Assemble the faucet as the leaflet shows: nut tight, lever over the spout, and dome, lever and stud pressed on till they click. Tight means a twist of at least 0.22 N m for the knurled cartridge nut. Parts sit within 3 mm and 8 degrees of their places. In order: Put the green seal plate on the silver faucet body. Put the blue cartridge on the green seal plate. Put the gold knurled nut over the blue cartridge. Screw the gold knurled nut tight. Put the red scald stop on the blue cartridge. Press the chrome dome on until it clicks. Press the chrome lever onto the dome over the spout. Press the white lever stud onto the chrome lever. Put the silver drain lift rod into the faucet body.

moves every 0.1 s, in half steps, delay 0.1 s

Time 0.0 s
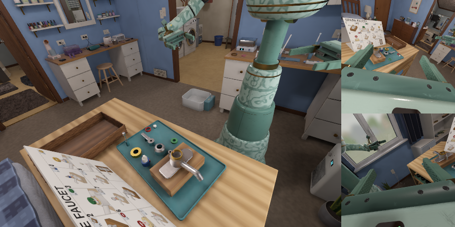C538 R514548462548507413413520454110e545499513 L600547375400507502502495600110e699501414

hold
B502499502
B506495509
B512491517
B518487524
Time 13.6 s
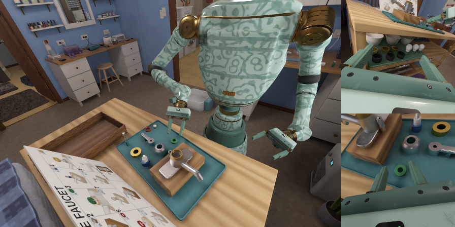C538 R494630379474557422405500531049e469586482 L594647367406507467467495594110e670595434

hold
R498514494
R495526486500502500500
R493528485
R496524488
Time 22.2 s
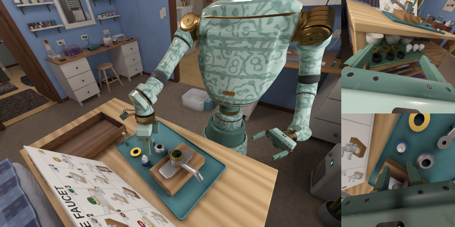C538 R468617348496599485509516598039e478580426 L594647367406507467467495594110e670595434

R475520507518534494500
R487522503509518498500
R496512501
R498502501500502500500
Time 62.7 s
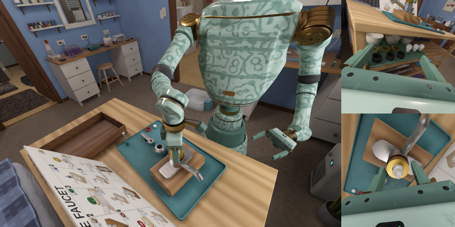C538 R496613339500600500504500400058e485567410 L594647367406507467467495594110e670595434

R501498502501388502500
R500500500500388503500
R500500500498388501500
R500498500500388500500
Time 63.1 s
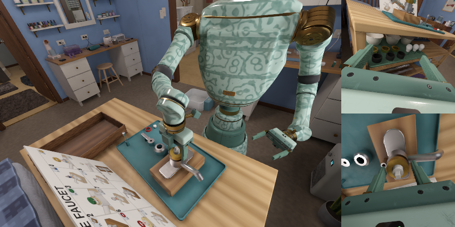C538 R496613339499600500578500438058e485567410 L594647367406507467467495594110e670595434

R500498500501390502500
R500498500500388500500
R500500500500388500500
R498500501500388503500
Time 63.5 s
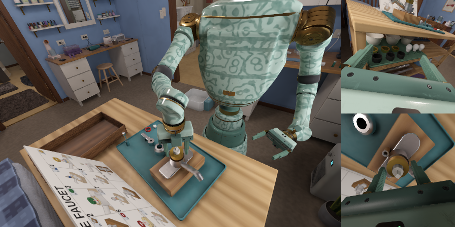C538 R496613339500600500598500519058e485568410 L594647367406507467467495594110e670595434

R501500502500388503500e506508501
R501500502500390500500
R500500500500390500500
R498498501500390503500
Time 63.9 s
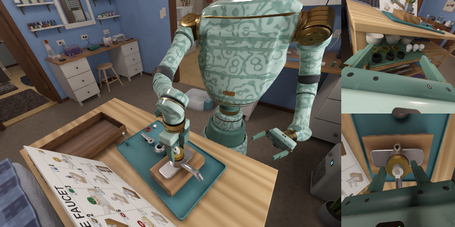C538 R496613339500600500550500587058e486569410 L594647367406507467467495594110e670595434

R500498500500388503500
R500500500500388500500
R500500500500388500500
R501500502498390501500
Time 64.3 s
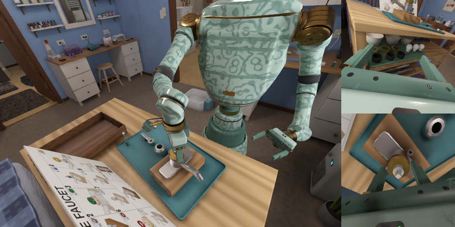C538 R496613339500600500466500594058e486569410 L594647367406507467467495594110e670595434

R501498502498390501500
R498498501500388500500
R500500500501388502500
R500500500498388501500
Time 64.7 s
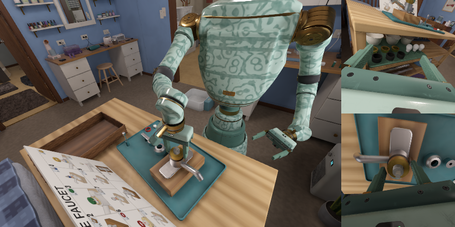C538 R496613339500600500407500536058e486569410 L594647367406507467467495594110e670595434

R500498500498388501500
R500498500498390501500
R500500500500398500500
R501500502500438500500
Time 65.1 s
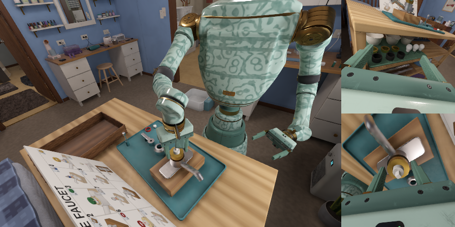C538 R496613339500600499412500453058e486569410 L594647367406507467467495594110e670595434

R501498502500478500500
hold
hold
R500500500500502500460
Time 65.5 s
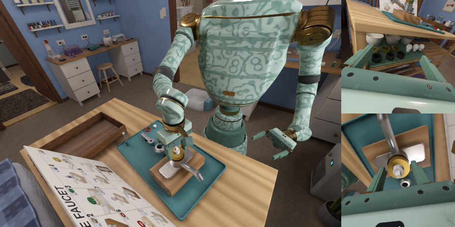C538 R496613340500600500422500437058e486569410 L594647367406507467467495594110e670595434

R500500500500500500460
R500500500500500500490e507506500
R500500500500500500490
R500500500500508500490
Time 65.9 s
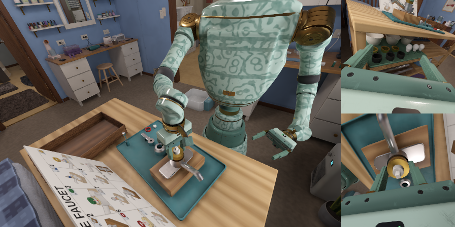C538 R496613339500600500422500438048e487570410 L594647367406507467467495594110e670595434

R500500500500546500500
R500500500500584500500
R500500500500600500500
R500500500499604498500
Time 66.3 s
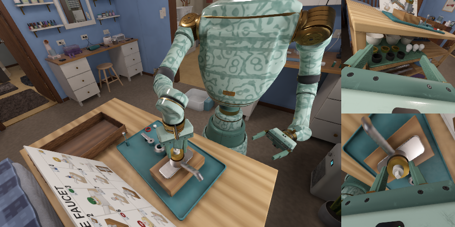C538 R496613339500600500403500477048e487570410 L594647367406507467467495594110e670595434

R501500502499604498500
R501500502500604497500
R501500502500602497500
R503500500500604497500
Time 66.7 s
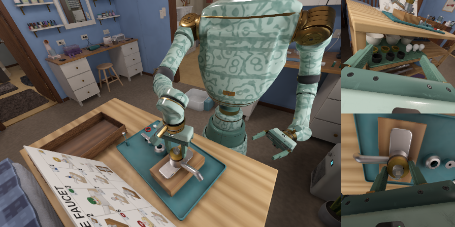C538 R496613339499600500416499554048e486569410 L594647367406507467467495594110e670595434

R503500500499604498500
R503500500498602497500
R502500499498604497500
R502500499498604497500
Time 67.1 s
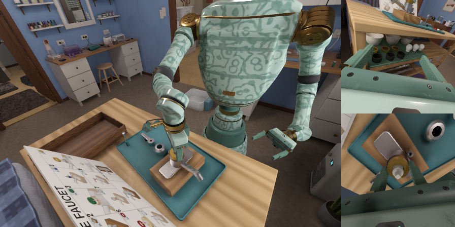C538 R496613340499600500479500598048e486569410 L594647367406507467467495594110e670595434

R502500499499604498500
R502500499497604500500e500506503
R502500499497604500500
R502500499497600500500
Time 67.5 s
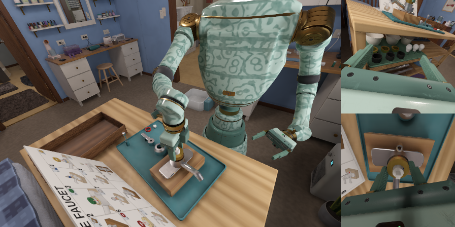C538 R496613340499600501556500583048e486568410 L594647367406507467467495594110e670595434

R502500499497574500500
R502500499497546500500
R502500499497534500500
R502500499498532501500
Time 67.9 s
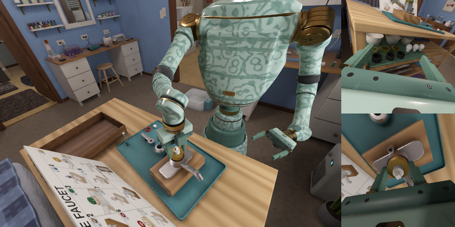C538 R496613340500600500589500545048e486568410 L594647367406507467467495594110e670595434

R502500499498532501500
R502500499498532501500
R502500499500532500500
R502500499500532500500
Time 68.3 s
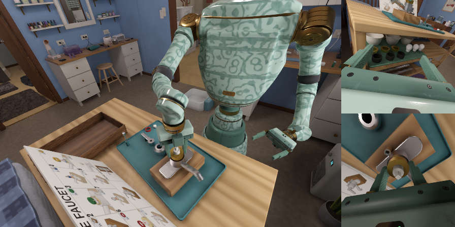C538 R496613340500600500598500522048e485568410 L594647367406507467467495594110e670595434

R502500499498524501500
R502500499498516501500
R500500500500498500500
R500500500500494500500
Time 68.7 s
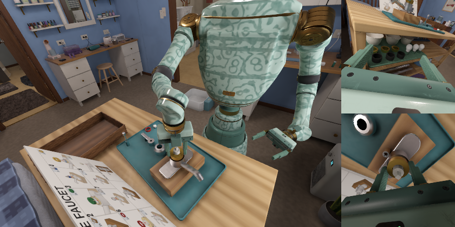C538 R496613340500600500600500508048e485568410 L594647367406507467467495594110e670595434

hold
hold
hold
R500500500500498500512
hold
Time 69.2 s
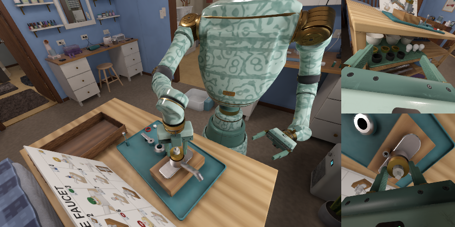C538 R496613340500600500600500509049e485568410 L594647367406507467467495594110e670595434

R500498500
R501480502500498500500
R498460504501498502500
R487454523504488509500
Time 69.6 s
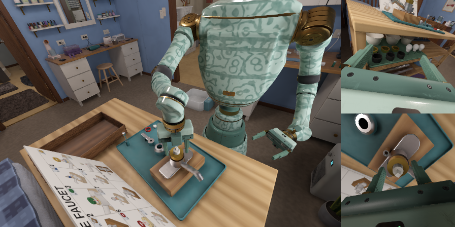C538 R496611340499600500599501510060e485568410 L594647367406507467467495594110e670595434

R472458546509474518497
R460484563511464524500
R454516575516460528500e449492539
R454534581522458529500e446482541
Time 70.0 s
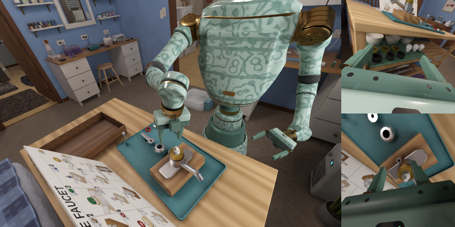C538 R489605350484599504594514532057e477565414 L594647367406507467467495594110e670595434

R451536580525458529495e454482538
R452536579526460528500e461486535
R453536581531460527500e466484531
R452536582532462526500e469480529
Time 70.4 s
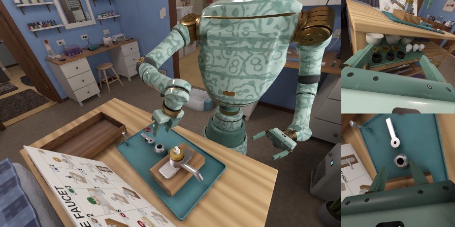C538 R479613368460591513575524562052e467562423 L594647367406507467467495594110e670595434

R451534580534464525496e474480525
R452534579537464525500e480484520
R452534579537466525500e485488517
R455534577538470524500e489486508
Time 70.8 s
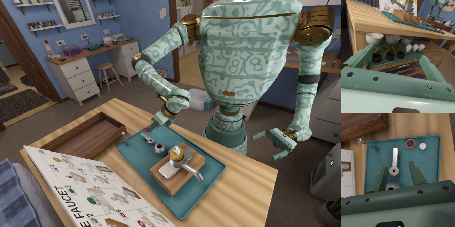C538 R469620385439577520549517586048e461558429 L594647367406507467467495594110e670595434

R459530572539474521500e494488502
R467528553528482514500e498494501
R476528531516490508500e500504503
R488520514508496504500
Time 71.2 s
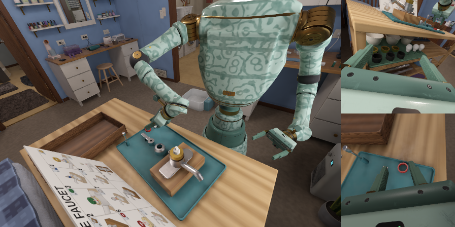C538 R460627399426563525532501595048e459556431 L594647367406507467467495594110e670595434

R496508505
hold
hold
R495514504
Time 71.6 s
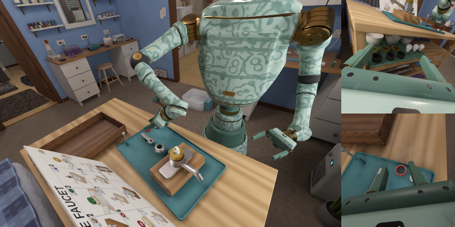C538 R459629400425561525531499595048e459557431 L594647367406507467467495594110e670595434

R490528507497500500500
R489532508
R489528508497500500500
R494516505
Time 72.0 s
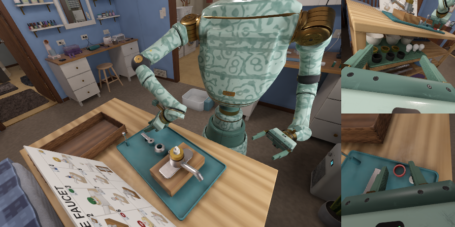C538 R457635401425561525531500595048e460560433 L594647367406507467467495594110e670595434

hold
R498502501500500500480
hold
hold
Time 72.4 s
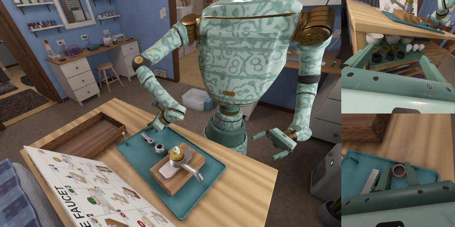C538 R457636402425562525531500595029e460562434 L594647367406507467467495594110e670595434

R502498499499500498497
hold
hold
R500500500500500500508
hold
